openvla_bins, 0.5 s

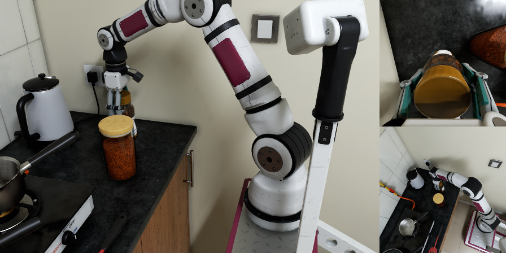R -224 -52 1225, 2 87 49, -28 48 -83, 78. Camera 685, -2 -87 -48

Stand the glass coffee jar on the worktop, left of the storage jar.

177 122 158 128 128 128 130
